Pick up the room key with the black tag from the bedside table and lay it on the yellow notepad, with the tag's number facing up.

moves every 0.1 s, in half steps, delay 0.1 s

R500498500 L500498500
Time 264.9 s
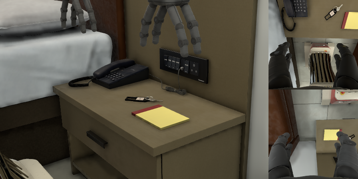C518 R520541456500600500444500583126t518426647i518574647m482574647r482426647e485472382 L456543549500600500556500417126t518574647i518426647m482426647r482574647e378489576

R500496500 L500496500
hold
Re503508497 Le502510504
R497496499e504514494 L497496499e503518507
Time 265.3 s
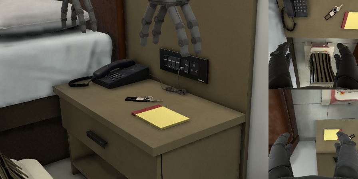C518 R520541456500600500444500583126t518426647i518574647m482574647r482426647e485472382 L456543549500600500556500417126t518574647i518426647m482426647r482574647e378489576

Re506516493 Le504522509
Re508516494 Le506522508
R499494498e508520494 Le508528508
Re508524494 Le510532509
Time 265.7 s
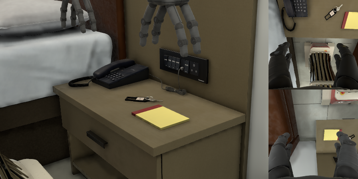C518 R520541456500600500444500583126t518426647i518574647m482574647r482426647e486476381 L455543549500600500556500417126t518574647i518426647m482426647r482574647e379493578

Re511526495 L500494500e511532511
Re511526495 Le513534510
R500496500e511526495 Le513536510
Re511528495 Le515536509
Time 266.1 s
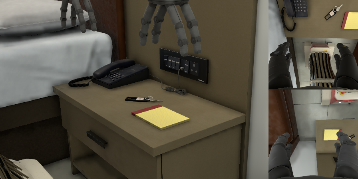C518 R520541456500600500444500583126t518426647i518574647m482574647r482426647e488481380 L455542549500600500556500417126t518574647i518426647m482426647r482574647e381500580

Re512528497 Le515536511
Re512528497 Le517534510
Re512528497 L499498498e518536508
Re512528497 Le518536508
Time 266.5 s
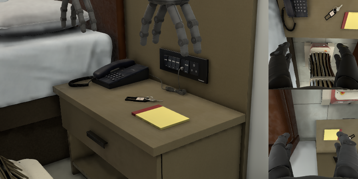C518 R520541456500600500444500583126t518426647i518574647m482574647r482426647e491488379 L455542549500600500556500417126t518574647i518426647m482426647r482574647e386510582

R499498498e512528497 Le519530514
Re510524498 L500498500e517516521
R500498500e509520501 Le514506522
Re507518501 Le513502521
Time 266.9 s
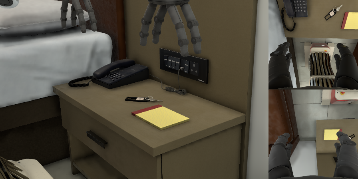C518 R520541456500600500444500583126t518426647i518574647m482574647r482426647e493493379 L456543549500600500556500417126t518574647i518426647m482426647r482574647e389514585

hold
R497500499e502510499 L497500499e506502508
Le503502507
hold
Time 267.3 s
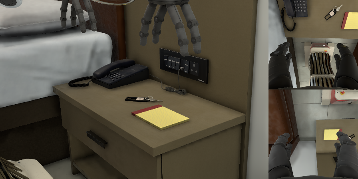C518 R520541456500600500444500583126t518426647i518574647m482574647r482426647e494495379 L455543548500600500556500417126t518574647i518426647m482426647r482574647e391514588

hold
hold
hold
hold
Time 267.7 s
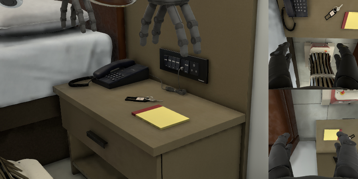C518 R520541456500600500444500583126t518426647i518574647m482574647r482426647e495496379 L455543549500600500556500417126t518574647i518426647m482426647r482574647e391514589

hold
hold
hold
hold
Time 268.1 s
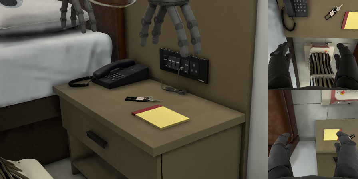C518 R520541456500600500444500583126t518426647i518574647m482574647r482426647e495496379 L455543549500600500556500417126t518574647i518426647m482426647r482574647e391514589

hold
hold
hold
hold
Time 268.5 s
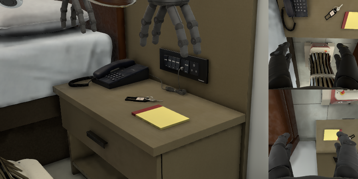C518 R520541456500600500444500583126t518426647i518574647m482574647r482426647e495496379 L455543549500600500556500417126t518574647i518426647m482426647r482574647e391514589

R500498500
R498500510500504500500t500504500i500496500m500496500r500504500
R494502522500508500500t500507500i500493500m500493500r500507500
R490510543500514500500t500510500i500490500m500490500r500510500
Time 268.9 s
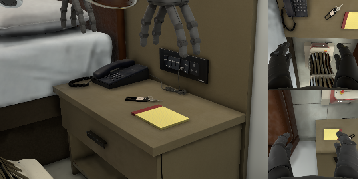C518 R520542457500600500446500584126t518429647i518571647m482571647r482429647e495496380 L455543548500600500556500417126t518574647i518426647m482426647r482574647e391514589

R486516564502518499500t500510500i500490500m500490500r500510500e517526556
R482522581500520500500t500509500i500490500m500490500r500510500e523524571
R480524593499520498500t500507500i500490500m500490500r500510500e525520581
R477528596500518500500t500505500i500489500m500489500r500511500e522520584 L500498500
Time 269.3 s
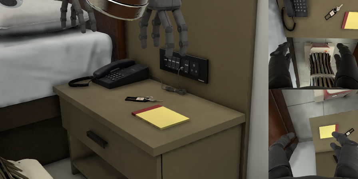C518 R517546472499600500458500591102t518441647i518559647m482559647r482441647e498502391 L455543548500600500556500417126t518574647i518426647m482426647r482574647e391514589

R480530593502518499500t500505500i500489500m500489500r500511500e511524584
R480532593502520499500t500506499i500489498m500489498r500511498
R478534594502520499500t500507500i500489494m500489494r500511494
R479536591502518499500t500508500i500493496m500493496r500507496
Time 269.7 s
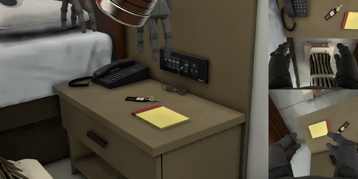C518 R513554492499600500471500596081t518448647i518545646m482545646r482455646e501507410 L456543549500600500556500417126t518574647i518426647m482426647r482574647e391514589

R479538591502520499500t500509498i500496495m500496495r500504495
R480540588500520500500t500509494i500498496m500498496r500502496
R480542588500518500500t500503497i500499499m500499499r500501499
R481546586501518497500t500503502i500492497m500492497r500508497
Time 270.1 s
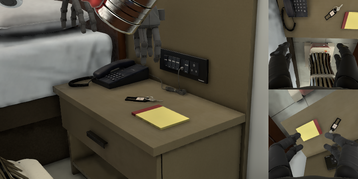C518 R509563512499600499485500599063t518459643i518538640m482538640r482462640e498513430 L456543549500600500556500417126t518574647i518426647m482426647r482574647e391514589

R482550583501520497500t500502497i500500499m500500499r500500499
R481556579502520499500t500504498i500496499m500496499r500504499
R483562574502518499500t500508496i500493498m500493498r500507498
R485570569502518499500t500500498i500502500m500502500r500498500
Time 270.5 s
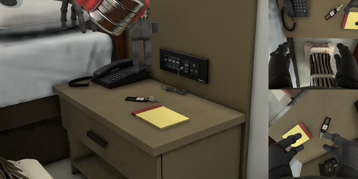C518 R505577532499600499501501600054t518464641i518533638m482533638r482467638e490517452 L456543549500600500556500417126t518574647i518426647m482426647r482574647e391514589

R487574562501520497500t500498497i500505500m500505500r500495500
R488576548501520497500t500496498
R492572534502520499500
R496564521502520499500
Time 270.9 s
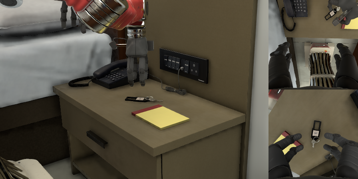C518 R502591542500600499514501599059t518462638i518537638m482537638r482463638e482518463 L456543549500600500556500417126t518574647i518426647m482426647r482574647e391514589

R496550512502518499500t500501500
R500534504502514499500t500500501
R500520500502510499500t500500501
Rt500499500
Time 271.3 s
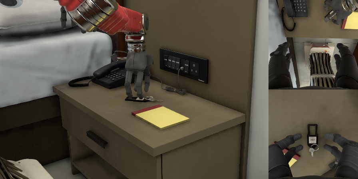C518 R502602545500600500527500596060t518462639i518538638m482538638r482462638e476519471 L456543549500600500556500417126t518574647i518426647m482426647r482574647e391514589

R499500498500502500500t500500499
hold
hold
hold
